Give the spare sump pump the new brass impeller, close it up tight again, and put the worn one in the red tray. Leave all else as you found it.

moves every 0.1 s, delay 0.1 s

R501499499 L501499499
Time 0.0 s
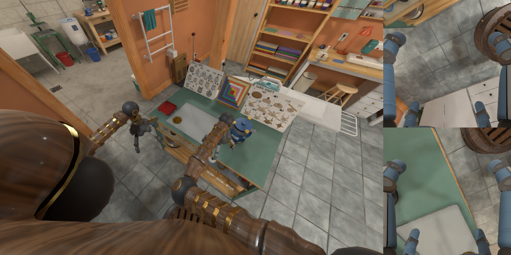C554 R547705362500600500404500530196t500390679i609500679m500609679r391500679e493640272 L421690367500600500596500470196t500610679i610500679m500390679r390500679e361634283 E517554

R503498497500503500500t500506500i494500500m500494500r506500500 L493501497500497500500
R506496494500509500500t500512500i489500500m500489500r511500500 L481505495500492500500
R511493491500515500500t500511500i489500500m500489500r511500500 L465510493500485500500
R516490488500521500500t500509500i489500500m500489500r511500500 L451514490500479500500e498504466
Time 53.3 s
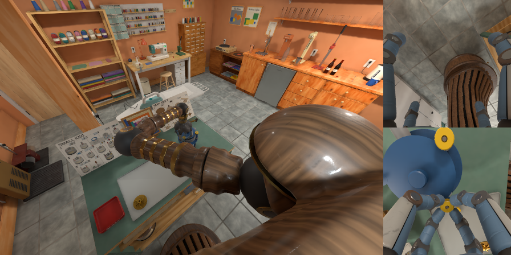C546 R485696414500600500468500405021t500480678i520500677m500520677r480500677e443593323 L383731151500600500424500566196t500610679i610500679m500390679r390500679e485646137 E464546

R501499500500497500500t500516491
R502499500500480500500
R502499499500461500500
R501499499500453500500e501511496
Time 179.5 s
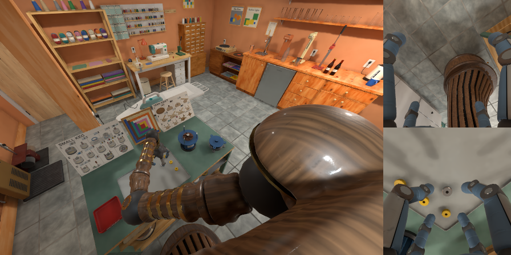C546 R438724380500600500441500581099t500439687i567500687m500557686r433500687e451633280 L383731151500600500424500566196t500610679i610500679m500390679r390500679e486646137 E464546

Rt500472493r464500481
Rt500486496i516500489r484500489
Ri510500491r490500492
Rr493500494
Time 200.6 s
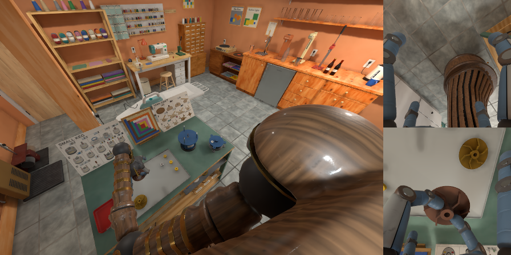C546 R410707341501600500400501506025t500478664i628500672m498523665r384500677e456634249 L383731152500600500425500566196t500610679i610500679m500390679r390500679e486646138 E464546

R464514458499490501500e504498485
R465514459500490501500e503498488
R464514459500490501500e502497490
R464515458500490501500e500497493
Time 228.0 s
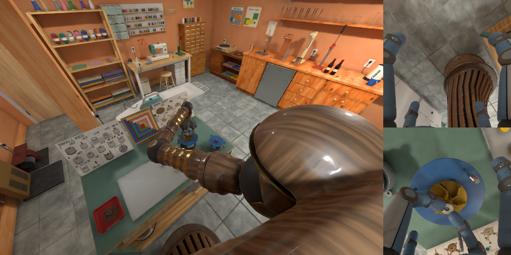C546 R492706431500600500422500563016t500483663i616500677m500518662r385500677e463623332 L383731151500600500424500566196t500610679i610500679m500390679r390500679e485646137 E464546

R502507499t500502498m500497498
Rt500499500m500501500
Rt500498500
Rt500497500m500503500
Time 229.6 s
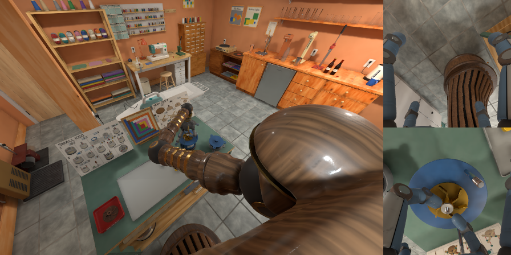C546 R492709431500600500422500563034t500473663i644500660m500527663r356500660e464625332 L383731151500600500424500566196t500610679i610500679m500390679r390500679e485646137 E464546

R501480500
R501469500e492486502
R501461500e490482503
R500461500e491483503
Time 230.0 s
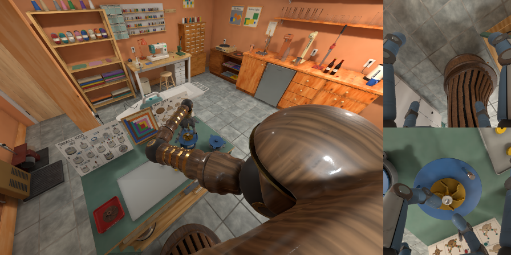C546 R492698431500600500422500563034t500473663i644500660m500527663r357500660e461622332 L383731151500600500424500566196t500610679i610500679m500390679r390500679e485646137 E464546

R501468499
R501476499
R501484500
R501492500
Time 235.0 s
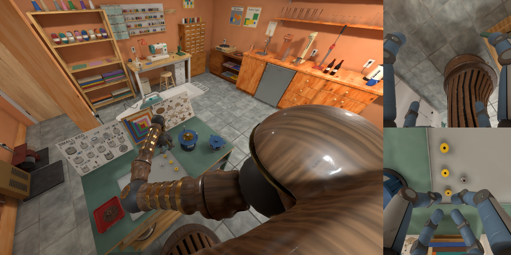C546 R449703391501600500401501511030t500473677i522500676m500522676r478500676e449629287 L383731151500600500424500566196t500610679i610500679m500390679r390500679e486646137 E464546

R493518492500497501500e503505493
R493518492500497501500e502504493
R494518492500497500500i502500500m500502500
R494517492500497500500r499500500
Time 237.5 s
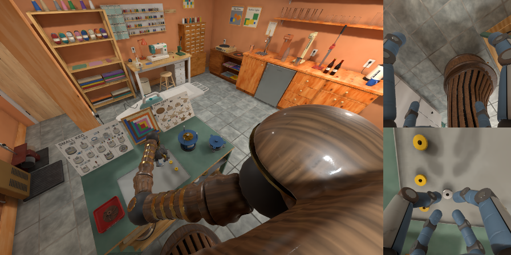C546 R438728380501600500400501498038t500471679i529500679m500529679r471500679e455638280 L383731151500600500424500566196t500610679i610500679m500390679r390500679e486646137 E464546

R502509500
R501518500
R501524499
R501525499t500503500i498500500m500498500r503500500
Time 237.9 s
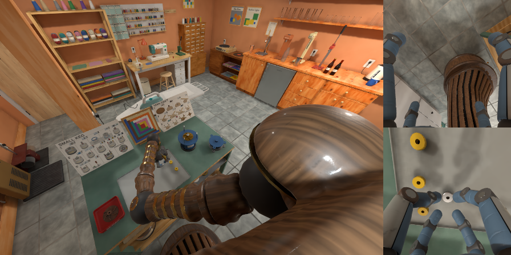C546 R438733380501600500400501498038t500471679i529500679m500529679r471500679e456639281 L383731151500600500424500566196t500610679i610500679m500390679r390500679e486646137 E464546

R501520499t500508500i492500500m500492500r509500500e504504503
R501514499t500507500i494500500m500494500r506500500
R501507499t500503498i494500497m500494497r506500497
Rt500501500i498500500m500498500r503500500
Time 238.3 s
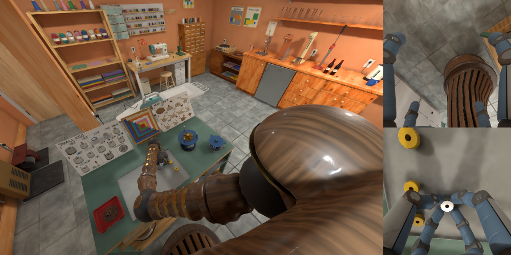C546 R438741380501600500400501498026t500478679i523500679m500523679r478500679e458642282 L383731151500600500424500566196t500610679i610500679m500390679r390500679e486646137 E464546

Rt500499500i496500500m500496500r500500501
Rt500502499i498500499m500498499r503500498
R501497500t500505497i492500496m500492496r509500495
R501488500t500508496i490500494m500490494r512500493
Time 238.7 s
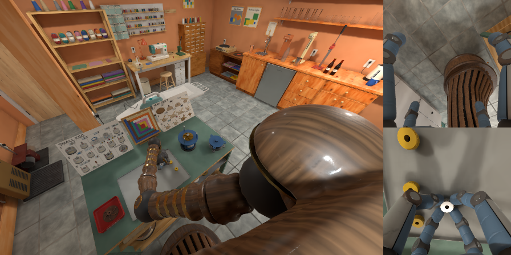C546 R438741380501600500400501498024t500478678i521500678m500521678r479500678e458642282 L383731151500600500424500566196t500610679i610500679m500390679r390500679e486646137 E464546

R503476502500499500500t500505498i492500496m500493496r508500496
R509463507500497500500e492490499
R516455514500496500500t500505497i491501495m500492495r509500495e491489504
R522453521500494500500t500506497i490501495m500490495r510500495e493490512
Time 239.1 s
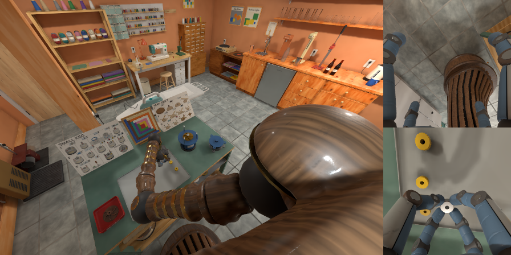C546 R440729382500600500400500495022t500479678i521500678m500520677r480500678e457640281 L383731151500600500424500566196t500610679i610500679m500390679r390500679e486646137 E464546

R527455525500492500500t500507496i489501494m500489494r512500494e495492519
R530456527499491500500e496492523
R530457527499491500500e497492526
R529457528500492500500e497490528
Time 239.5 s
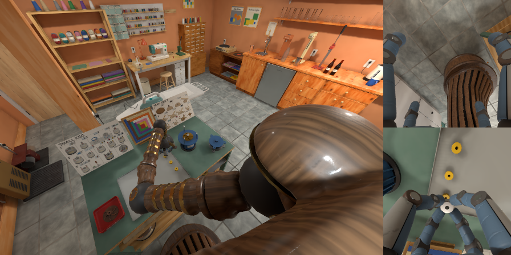C546 R452709393500600500402500483021t500480677i520500677m500520677r480500678e454636288 L383731151500600500424500566196t500610679i610500679m500390679r390500679e486646137 E464546

R530457528500492500500e499490530
R532461529500491500500e502491533
R535467532500490500500e505491537
R539476535500489500500e509493541
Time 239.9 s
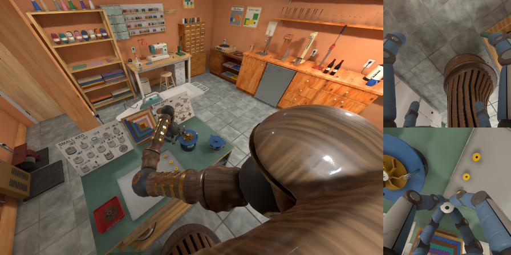C546 R465692406500600500405500469021t500480677i520500677m500520677r480500678e454632301 L383731151500600500424500566196t500610679i610500679m500390679r390500679e486646137 E464546

R541483538500488500500e514495543
R542487539500488500500e517495544
R541490538501488500500e519495542
R536499532501490500500e519498534
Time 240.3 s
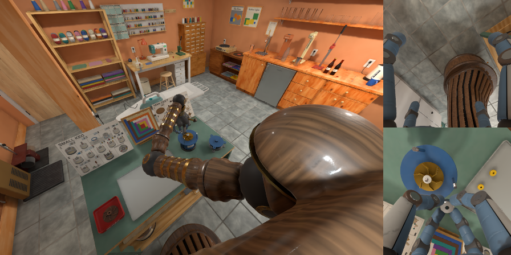C546 R482684422500600499412500453021t500480677i520500677m500520677r480500678e459629320 L383731151500600500424500566196t500610679i610500679m500390679r390500679e485646137 E464546

R528508524501493500500e517501525
R515514513501496500500e512504512
R505515504e506506501
R500509499
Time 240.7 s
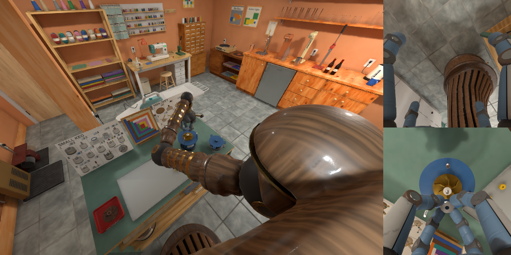C546 R492688431500600499417500444021t500480677i520500677m500520677r480500678e466629331 L383731151500600500424500566196t500610679i610500679m500390679r390500679e485646136 E464546

Rt500506497i491501495m500492496r509500495
R500500499t500504498i493501496m500494497r507500496
hold
hold
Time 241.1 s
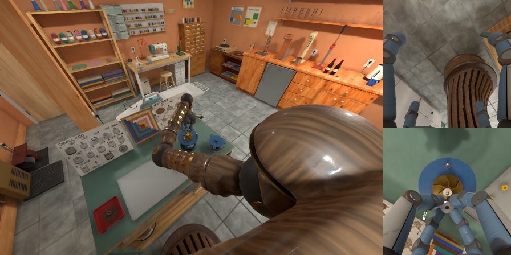C546 R492690431500600500417500444022t500480677i521500677m500521677r480500678e467630331 L383731151500600500424500566196t500610679i610500679m500390679r390500679e485646137 E464546

Rr507500497
R501504499500492500500
R501512499500480500500
R502517500500474500500t500505498m500493497r509500496e511513498
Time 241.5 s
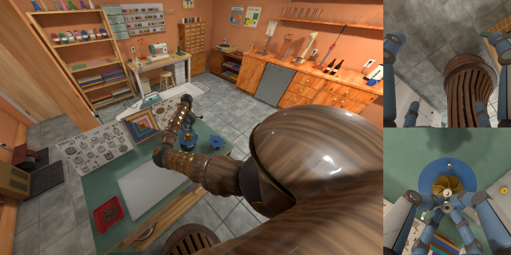C546 R492692431501600500422500437022t500480677i521500677m500521677r479500678e468631331 L383731151500600500424500566196t500610679i610500679m500390679r390500679e485646137 E464546

R502515500500476500500t500506497i491500496m500491496r510500495e509511498
R501512500500484501500t500507497i490500495m500490495r511501494e507508498
R501511499501493501500t500507496i489500494m500489494r512500493e505506498
R501510499r512500494
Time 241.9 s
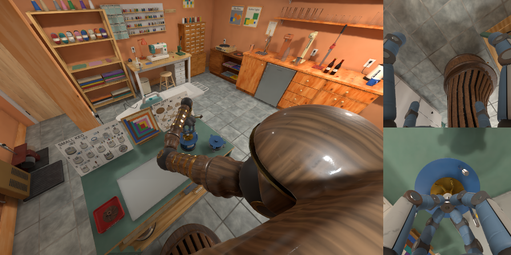C546 R492698431500600500445500417021t500480677i521500677m500521677r480501678e472636330 L383731151500600500424500566196t500610679i610500679m500390679r390500679e485646137 E464546

R501510499500500500500t500504498i493501497m500493497r507500497
R501508499
hold
hold
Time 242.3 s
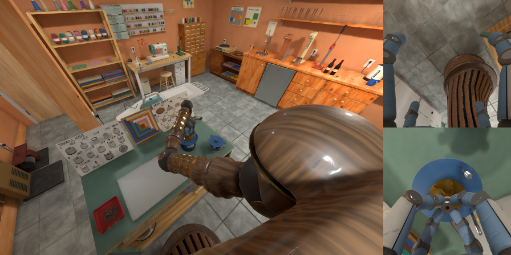C546 R492703431500600500445500416022t500480677i521500677m500521678r480501678e473638329 L383731151500600500424500566196t500610679i610500679m500390679r390500679e485646137 E464546

hold
R502499500500522500500
R502499500500544500500e487485503
R501499500500551500500t500506497i491500495m500490495r510499495
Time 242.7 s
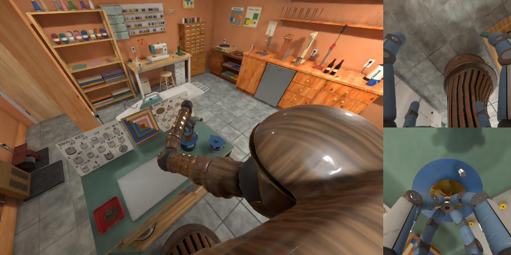C546 R492703431500600500427500431022t500480677i521500677m500521678r479501678e472637329 L383731151500600500424500566196t500610679i610500679m500390679r390500679e485646137 E464546

R501499499500551500500t500507497i489500494m500488494r512499494e486482504
R501499499500551500500
R501499500500551500500i489501494e489482504
R501499500500550500500t500507496m499488494
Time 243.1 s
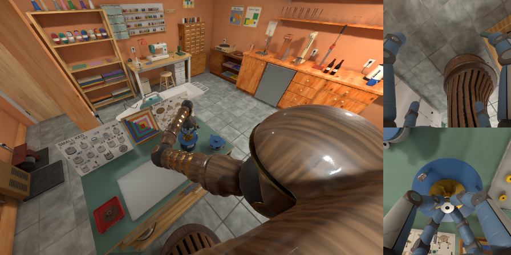C546 R492703431500600500400500502021t500480677i521500677m501521678r480501678e466629330 L383731151500600500424500566196t500610679i610500679m500390679r390500679e485646137 E464546

R501499500500549500500e491483505
R501499500500549500500
R501499500500549500500e492483506
R501499500500549500500
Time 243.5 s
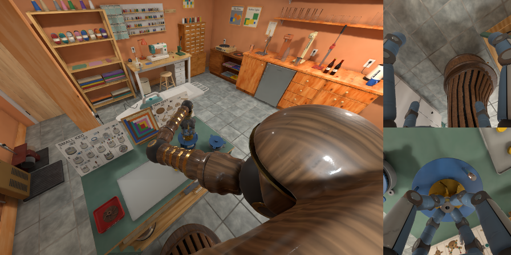C546 R492703431500600500429500570021t500480677i521500677m501521678r480501678e462622332 L383731151500600500424500566196t500610679i610500679m500390679r390500679e485646137 E464546

R501499500500549500500
R501498500499549500500e495485506
R501499500500549500500
R501499500500548500500e495485506
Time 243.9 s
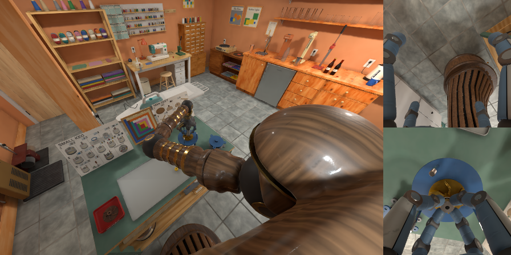C546 R492703431500600500496500600021t500480677i521500677m500520678r480501678e459616334 L383731151500600500425500566196t500610679i610500679m500390679r390500679e485646137 E464546

R501498500500548500500
R501499500500549500500e497486506
R501498500500549500500
R502498500500549500500
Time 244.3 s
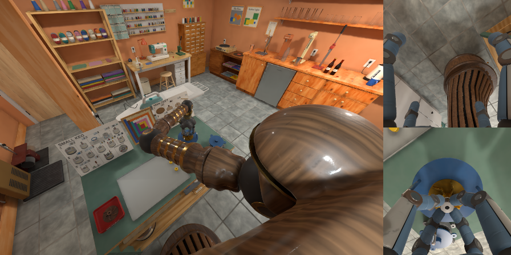C546 R492703431500600500565500576021t500480677i521500677m500520678r480501678e457609336 L383731151500600500424500566196t500610679i610500679m500390679r390500679e485646137 E464546

R502498500500549500500t501508496i489503494m499489494e497487504
R501498500500549500500
R501498500500548500500e498488504
R502498500501547500500e497482506
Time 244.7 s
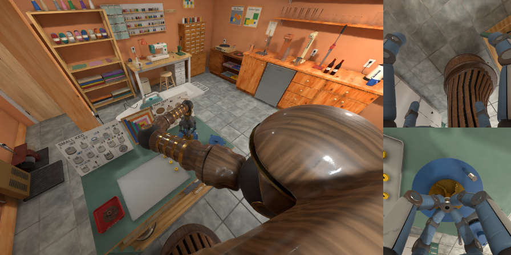C546 R492703431500600500599501511021t500480677i520501677m500521678r480500678e456604338 L383731151500600500424500566196t500610679i610500679m500390679r390500679e486646137 E464546

R502498500501547500500
R502498500500547500500e499488505
R502498500500547500500
R501498500500547500500e500492504
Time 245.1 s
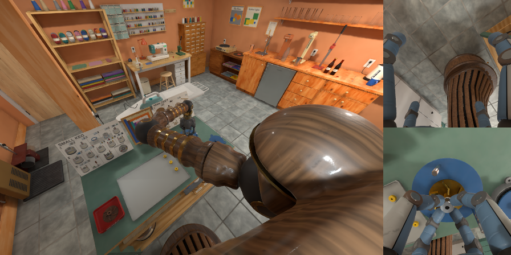C546 R492702431499600500582501443021t500480677i520501677m500521678r480501678e455598340 L383731151500600500425500566196t500610679i610500679m500390679r390500679e486646137 E464546

R501498499500547500500t501507496i490501495
R502498500500546500500t500504498i494501498m500493497r507500497e501487507
R502498499500546500500t500501500i499500500m500499500r501500500e501485508
R501498499500538500500t500499500i501500500m500501500r499500500
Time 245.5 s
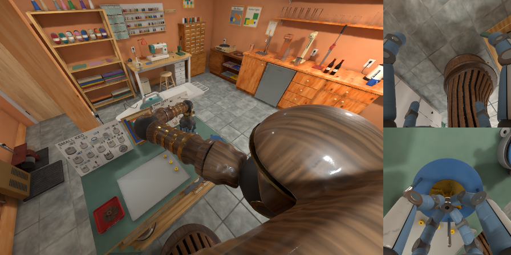C546 R492703431499600500525501403022t500480677i521501678m500521678r479501678e455593342 L383731151500600500424500566196t500610679i610500679m500390679r390500679e486646137 E464546

R501499499500503499500t500498499i502500499m500501499r499500499e500515494
R501499499500469499500t500498499i502500499m500502499r498500499e500522491
R501500499500455500500t500497500i503500500m500502500r498500500
R501500500500453501500t500496500i503500500m500504500r496500500
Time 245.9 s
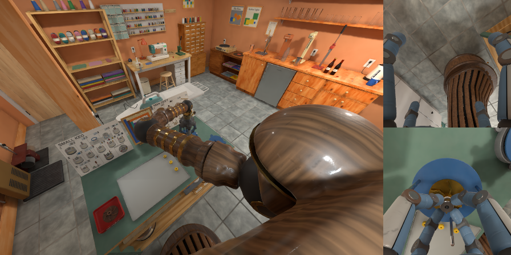C546 R492702431500600501533500406027t500477677i523501677m500523678r477500678e455596340 L383731151500600500424500566196t500610679i610500679m500390679r390500679e485646137 E464546

R501500499500453500500t500497500e502508499
R501500500500453500500t500498501i502500501r496500500
R501500500500453500500t500498501i503500501m500502501
R502500499500454500500t500498501m500502501e502509499
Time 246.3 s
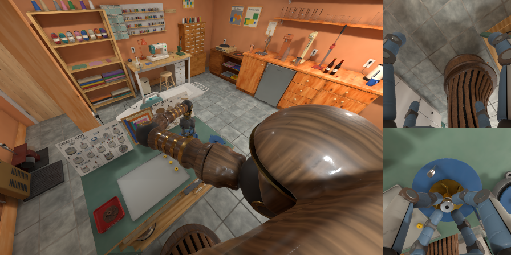C546 R492703431500600500587500451033t500474678i525501678m500526678r473500678e455601339 L383731151500600500424500566196t500610679i610500679m500390679r390500679e485646137 E464546

R501499500500454501500i503499501
R501499499500453501500
R501500499500451500500e503511497
R501500500500451500500
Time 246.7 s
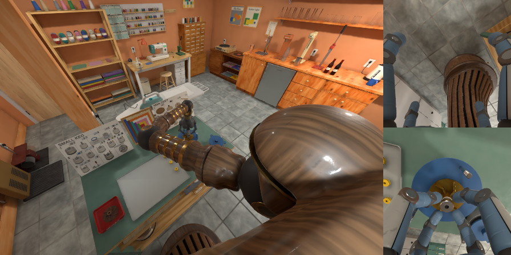C546 R492702431500600500598500521036t500472678i528500678m500528678r472500679e456605337 L383731151500600500424500566196t500610679i610500679m500390679r390500679e485646137 E464546

R502500500500452500500e504511498
R501500499500452500500
R501499500500451500500e504512498
R502500500500451500500
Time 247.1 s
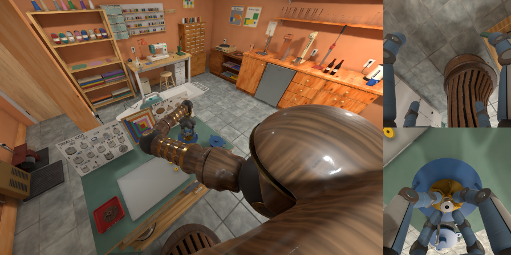C546 R492703431500600500557500582037t500472678i528500679m500528678r472500679e457610335 L383731151500600500424500566196t500610679i610500679m500390679r390500679e485646137 E464546

R501499500500451500500e505512498
R501500499499451500500
R501499499499452500500
R502500499500452501500e507514497
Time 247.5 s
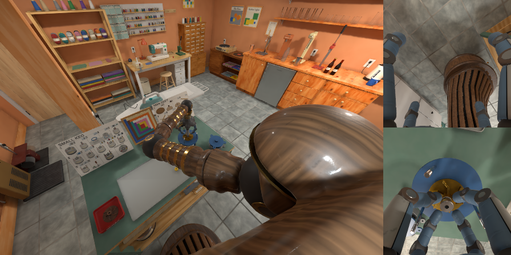C546 R492702431501600499486501599037t500472678i529500679m500528678r472500679e459616334 L383731151500600500424500566196t500610679i610500679m500390679r390500679e485646137 E464546

R502500500500451501500
R501500500500451500500e507514497
R501500500500452500500
R501499499500452501500e508514497
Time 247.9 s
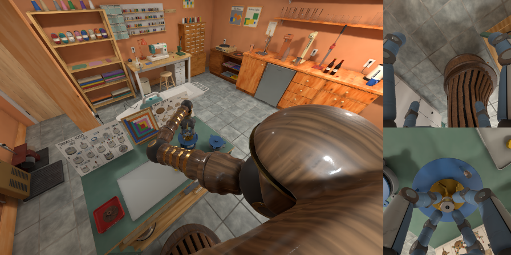C546 R491702431501600500422501563037t500472678i529500679m500528678r472500679e462622332 L383731151500600500425500566196t500610679i610500679m500390679r390500679e485646137 E464546

R502500499500451501500
R501500500500450500500e511516497
R501500500500449500500
R501499500500449501500e512516497
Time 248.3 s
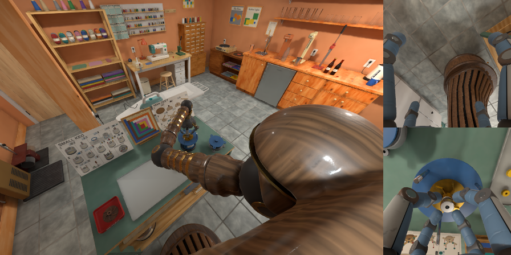C546 R491702431501600500400501492037t500472678i529500679m500528678r472501679e467630331 L383731151500600500424500566196t500610679i610500679m500390679r390500679e485646137 E464546

R502500499500449501500t500504500i496500500m500496500r504499500
R501499499500449500500t500509500i491500500m500491500r509500500e513515497
R502500499500455500500t500501500i498500499m500498499r502500499
R501500499500475501500t500500501i499500500m500499500r501500500
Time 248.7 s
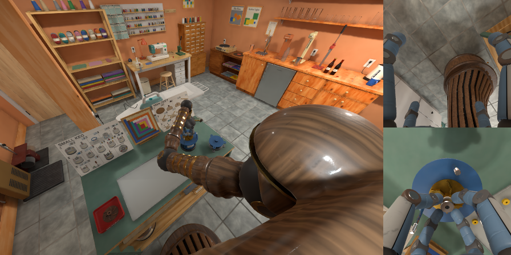C546 R491702431501600500434501425026t500478679i524500679m500523679r476500679e472637329 L383731151500600500424500566196t500610679i610500679m500390679r390500679e485646137 E464546

Rt500504500i496500500m500496500r504500500
Rt500505500i496500501m500497501r503500501
R501499500t500506500i495500500m500495500r505500500
R501499500500506500500t500502499i498500499m500497499r503500499
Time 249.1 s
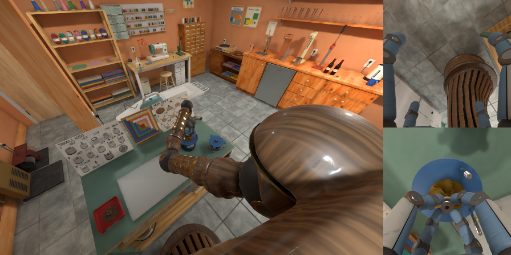C546 R492702431500600500445500417024t500479679i522500679m500522679r478500679e474639329 L383731151500600500424500566196t500610679i610500679m500390679r390500679e485646137 E464546

R501500500500526500500t500506496i492500495m500491495r508500495e490490501
R501500500500544500500t500509494i487500492m500486492r514499492
R501499499500550500500t500510494i486501492m499484491r515499492e486483503
R501498500500551500500m498485492r513499493
